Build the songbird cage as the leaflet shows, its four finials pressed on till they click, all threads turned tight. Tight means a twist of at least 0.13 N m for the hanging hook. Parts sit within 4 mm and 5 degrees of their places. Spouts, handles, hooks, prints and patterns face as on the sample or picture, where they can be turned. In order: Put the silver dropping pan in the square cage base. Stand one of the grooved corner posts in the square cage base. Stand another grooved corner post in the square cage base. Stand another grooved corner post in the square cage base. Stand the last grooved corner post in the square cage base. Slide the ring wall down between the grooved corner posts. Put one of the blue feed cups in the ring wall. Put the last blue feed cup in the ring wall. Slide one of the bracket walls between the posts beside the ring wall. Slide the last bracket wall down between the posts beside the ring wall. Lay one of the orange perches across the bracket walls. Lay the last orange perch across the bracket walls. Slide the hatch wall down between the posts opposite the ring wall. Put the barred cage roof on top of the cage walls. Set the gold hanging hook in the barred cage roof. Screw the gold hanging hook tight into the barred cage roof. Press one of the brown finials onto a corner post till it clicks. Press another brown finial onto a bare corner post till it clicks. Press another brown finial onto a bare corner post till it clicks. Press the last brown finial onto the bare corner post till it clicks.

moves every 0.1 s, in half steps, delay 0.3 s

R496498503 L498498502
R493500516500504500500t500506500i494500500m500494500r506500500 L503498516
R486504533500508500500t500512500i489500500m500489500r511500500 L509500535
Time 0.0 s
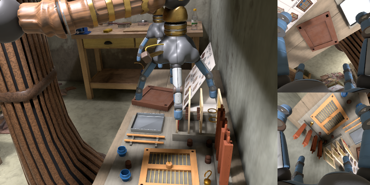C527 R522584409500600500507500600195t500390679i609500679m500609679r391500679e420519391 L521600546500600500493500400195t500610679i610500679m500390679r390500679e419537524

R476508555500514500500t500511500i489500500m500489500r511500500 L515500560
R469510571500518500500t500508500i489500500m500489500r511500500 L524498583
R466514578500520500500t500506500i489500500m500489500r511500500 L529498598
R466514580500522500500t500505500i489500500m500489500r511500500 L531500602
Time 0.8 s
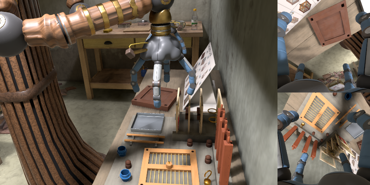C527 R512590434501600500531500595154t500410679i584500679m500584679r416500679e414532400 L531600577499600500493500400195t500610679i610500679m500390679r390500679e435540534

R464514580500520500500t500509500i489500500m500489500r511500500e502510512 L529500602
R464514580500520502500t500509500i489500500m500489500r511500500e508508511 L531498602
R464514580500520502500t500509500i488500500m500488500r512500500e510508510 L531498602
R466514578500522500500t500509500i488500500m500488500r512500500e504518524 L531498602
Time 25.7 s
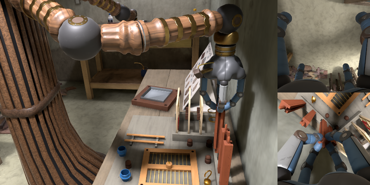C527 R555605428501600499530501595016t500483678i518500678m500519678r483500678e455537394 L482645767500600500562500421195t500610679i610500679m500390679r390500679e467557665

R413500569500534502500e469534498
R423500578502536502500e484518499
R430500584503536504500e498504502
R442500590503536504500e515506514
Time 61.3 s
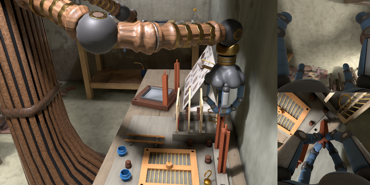C527 R569619439500600500598500480016t500483678i518500678m500518678r483501678e470535407 L481645767500600500562500421195t500610679i610500679m500390679r390500679e467557665

R498488498
R498472498
R491452498
R484438499
R460446503500502500500e483480473
R424470508e460500459
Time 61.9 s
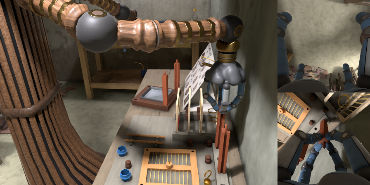C527 R568611439500600500598500480016t500483678i518500678m500518678r483501678e469533405 L482645767500600500562500421195t500610679i610500679m500390679r390500679e467557665

R401488513500502500500e442514452
R393496518502504502500e441518456
R397498525502504502500e447520465
R401498537500504502500e455522476
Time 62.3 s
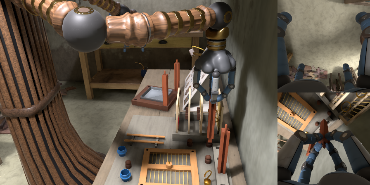C527 R555605442501600499598499479016t500483678i518500678m500518678r483501678e460532396 L482645767500600500562500421195t500610679i610500679m500390679r390500679e467557665

R405498548501504504500e464520484
R411498559e476520492
R419498566500504502500m501459467r541498467e488522502
R425500575500504502500e500522510
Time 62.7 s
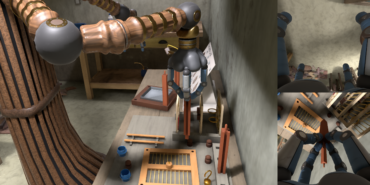C527 R531605451501600500597499476016t500483678i518500678m500518678r483501678e448536388 L481645767500600500562500422195t500610679i610500679m500390679r390500679e467557665

R434500582502504502500e512522518
R441500586e523522526
R448500591500504502500e535524534
R455500594500504502500e543524543
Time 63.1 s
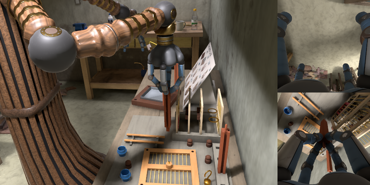C527 R518604466501600499596499473016t500483678i519500678m500518678r483501678e446541389 L481645767500600500562500421195t500610679i610500679m500390679r390500679e467557665

R461500597e548522550
R466500598502502502500e555514553
R470498599502504502500e569484552
R476498598500504500500e574478559
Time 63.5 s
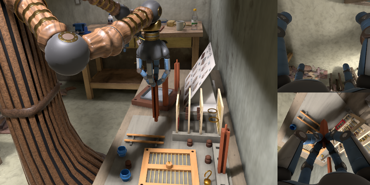C527 R508605487500600499596499471016t500483678i518500678m500518678r483501678e454545398 L482645767500600500562500421195t500610679i610500679m500390679r390500679e467557665

R480498599500504500500e566498571
R482500601e560514580
R487498602502502500500e557514585
R491498601502504500500e553512590
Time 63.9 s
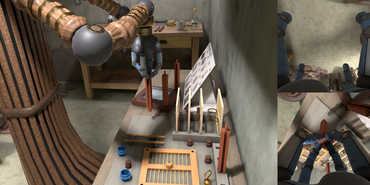C527 R502605512500600499595500468015t500483678i518500678m500518678r483501678e469544411 L482645767500600500562500421195t500610679i610500679m500390679r390500679e467557665

R493498601e548508593
R493498601502502500500e544506593
R495498603502504500500e540504596
R499498602r541497467e537502599
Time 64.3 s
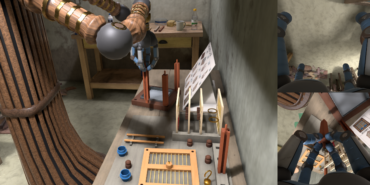C527 R501605532499600499594500466015t500483678i518500678m500518678r483501678e481546431 L482645767500600500562500421195t500610679i610500679m500390679r390500679e467557665

R503498601502502498500e531498600
R505498601502504498500e527496599
R505498601502504500500e523492600
R507498600502504500500e519488600
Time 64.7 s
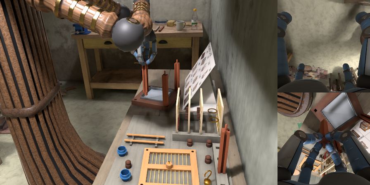C527 R501605555499600499593500464015t500483678i518500678m500518678r483500678e489546452 L482645767500600500562500421195t500610679i610500679m500390679r390500679e467557664

R511496602502504498500e513488601
R513498601502506498500e509484600
R513502591504506497500
R512510575504508497500
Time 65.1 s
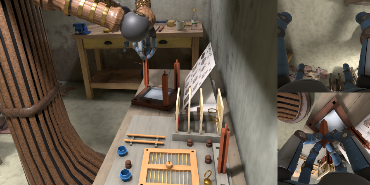C527 R503605577499600499592501460015t500483678i518500678m500518678r483500678e493544475 L482645767500600500562500421195t500610679i610500679m500390679r390500679e468557664

R509520549
R504528520502502498500
R500526500
R499512494
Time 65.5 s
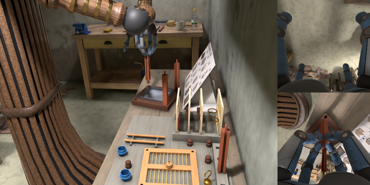C527 R506608595499600499590501456015t500483678i518500678m500518678r483500678e493543491 L482645767500600500562500421195t500610679i610500679m500390679r390500679e468557664

hold
hold
hold
R498500498
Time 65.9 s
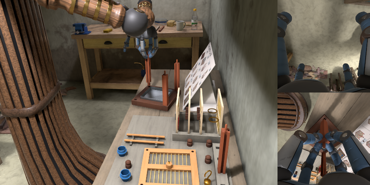C527 R506611595500600500590500456015t500483678i518500678m500518678r483500678e492544492 L482645767500600500562500421195t500610679i610500679m500390679r390500679e468557664

R498504498502502500500
R496508501
R496510499
R498510498e501496504
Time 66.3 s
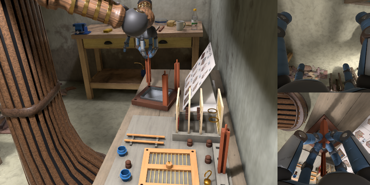C527 R506612595500600500589500455015t500483678i518500678m500518678r483500678e492545491 L481645767500600500562500421195t500610679i610500679m500390679r390500679e468557664

R498508498e501496506
R498506498r541496468
R497508496
R497512496
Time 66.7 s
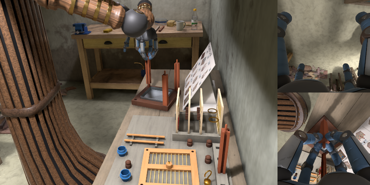C527 R506614595500600500589500455015t500483678i518500678m500518678r483500678e492545491 L482645767500600500562500421195t500610679i610500679m500390679r390500679e468557664

R497516496
R498518498
R498498498
hold
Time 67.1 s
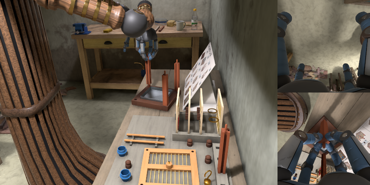C527 R506615595500600501589500455015t500483678i518500678m500518677r483500678e491546491 L481645767500600500562500421195t500610679i610500679m500390679r390500679e468557664

hold
hold
hold
hold
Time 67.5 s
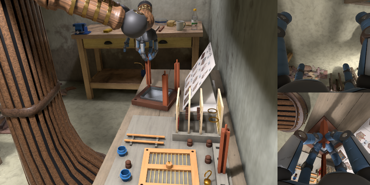C527 R506615596500600500589500455015t500483678i518500678m500518677r483500678e491546492 L482645767500600500562500421195t500610679i610500679m500390679r390500679e468557664

hold
R497500496
R497504496
R497508496
R498514498
R498518498
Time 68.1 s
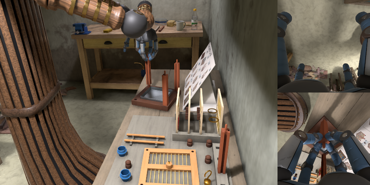C527 R506615595500600500589500455015t500483678i518500678m500518677r483500678e491546491 L481645767500600500562500421195t500610679i610500679m500390679r390500679e468557664

R497522496t500529479m500460468r541500466
R497524496
R497524496
R497526496
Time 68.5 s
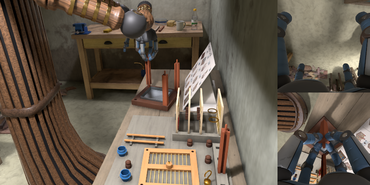C527 R506616595500600501589500455015t500483678i518500677m500518677r483500678e491547492 L481645767500600500562500421195t500610679i610500679m500390679r390500679e468557664

R497528496
R497528496
R495528497
R495528495
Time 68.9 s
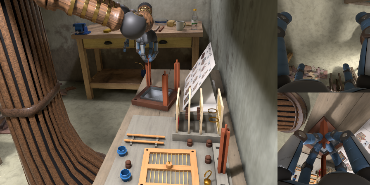C527 R506618596500600501589500455015t500483677i518500677m500518677r483501678e490548492 L481645767500600500562500421195t500610679i610500679m500390679r390500679e468557664

R495528495
R495528497
R495532497
R495536497
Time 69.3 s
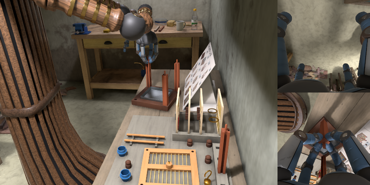C527 R506620596500600501589500455015t500483677i518500677m500518677r483501677e490549492 L481645767500600500562500421195t500610679i610500679m500390679r390500679e468557664

R495538497e495508505
R500498498500500500500e500498502
R497494496
hold
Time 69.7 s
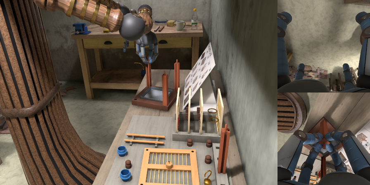C527 R506621596500600501589500455015t500483677i518500677m500518677r483501677e490549492 L481645767500600500562500421195t500610679i610500679m500390679r390500679e467557664

hold
hold
hold
Rt500521487i470500480m500470480r531500479
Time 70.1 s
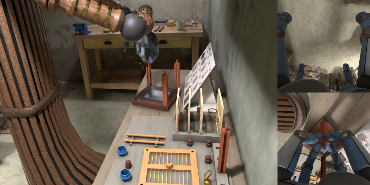C527 R506620596500600501589500455015t500483677i518500677m500518677r483501677e490549491 L482645767500600500562500422195t500610679i610500679m500390679r390500679e468557664

R498496498t500506497i490500495m500490495r510500495
R496498499t500499500i501500500m500501500r499500500
hold
Rt500499499i501500499m500501499r499500499
Rt500498499i501500499m500501499r499500499
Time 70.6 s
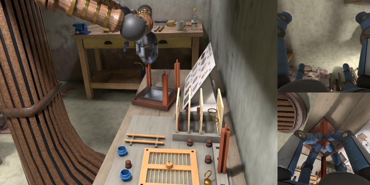C527 R506620596500600501589500455019t500481678i520500678m500520678r481501678e490549491 L482645767500600500562500421195t500610679i610500679m500390679r390500679e468557664

Rt500495500i504500500m500504500r495500500
Rt500494501i506500501m500506501r493500501
Ri505500501
Rm500502501r497499501
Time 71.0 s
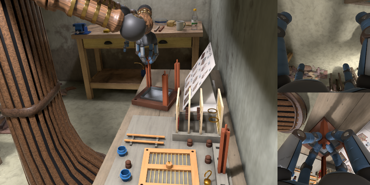C527 R506620596500600501589500455023t500479677i521500677m500522677r479501678e490549491 L482645767500600500562500421195t500610679i610500679m500390679r390500679e468557664

hold
hold
hold
hold
R498494498
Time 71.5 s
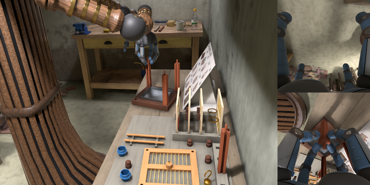C527 R506620596500600501589500455033t500474679i527500678m500526679r473500679e490549491 L482645767500600500562500421195t500610679i610500679m500390679r390500679e468557664

R498474498
R500450492
R507434472
R513432449500498500500e517472462
R522454421498496500500e513480439
R526480401498496502500e504496422
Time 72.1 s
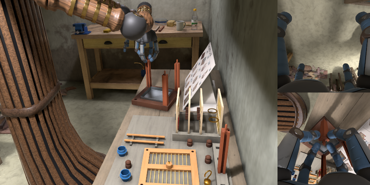C527 R506613594500600501589500455033t500474679i527500678m500526679r473500679e491546489 L482645767500600500562500421195t500610679i610500679m500390679r390500679e468557664

R529494395500496502500e498502413
R529498395500496500500e494502414
R529498395498496500500e490500416
R529496395498496500500e487498419
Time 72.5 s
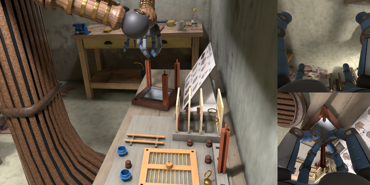C527 R512605574500600501591500458033t500474679i527500678m500526679r473500679e493545471 L482645767500600500562500421195t500610679i610500679m500390679r390500679e468557664

R529496395498496500500e485496421
R529496395498496500500e484492424
R529496395498496500500
R529496395498496500500
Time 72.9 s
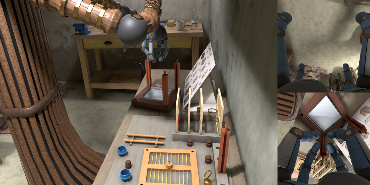C527 R518604554500600501592500460033t500474679i527500678m500526679r473500679e489545451 L482645767500600500562500421195t500610679i610500679m500390679r390500679e467557664

R529496395498496502500e475490429
R529496395498496500500e475486431
R531496394500496500500e471486434
R529496395500496500500e470488438
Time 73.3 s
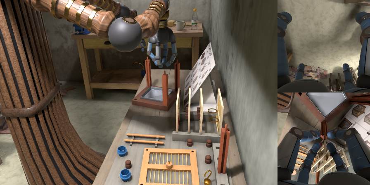C527 R525604532500600501593500463033t500474679i527500678m500526679r473500679e483544433 L482645767500600500562500421195t500610679i610500679m500390679r390500679e467557665

R529496395498496500500e471486444
R529498395498496500500e470488449
R529496395498496500500e470484451
R529496395500496500500e471484455
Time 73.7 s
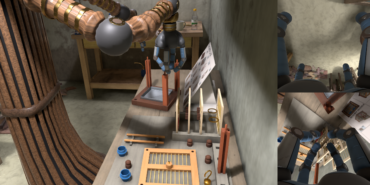C527 R532603509500600501594500466033t500474679i527500678m500526679r473500679e476541418 L482645767500600500562500421195t500610679i610500679m500390679r390500679e467557665

R529496395500496500500e472486458
R529496395500496498500e472484460
R529496395498496498500
R527496397498496500500
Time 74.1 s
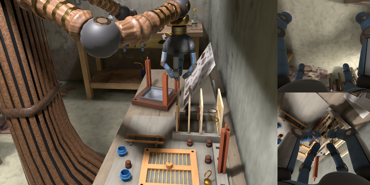C527 R539603486500600501595501470033t500474679i527500678m500526679r473500679e468538407 L482645767500600500562500421195t500610679i610500679m500390679r390500679e467557665

R527496397500496500500e481484475
R529496395500496498500e483480475
R529496395498496498500e488480480
R529496395498496500500e491484485
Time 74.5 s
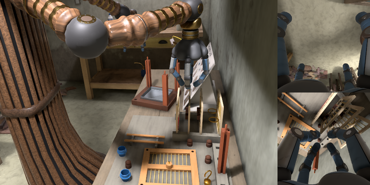C527 R546603463499600500596501473033t500474679i527500678m500526679r473500679e462535399 L481645767500600500562500421195t500610679i610500679m500390679r390500679e467557665

R529496395500496500500e492484487
R529496395500496498500e496484491
R529496395500496498500e501482494
R527496397498496498500e508482499
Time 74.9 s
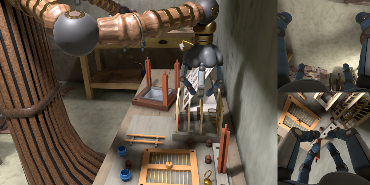C527 R553602441499600500597501476033t500474679i527500678m500526679r473500679e458531394 L481645767500600500562500421195t500610679i610500679m500390679r390500679e467557665

R527498403498496498500e511484502
R523500416e513488506
R514512442500498498500
R505522473
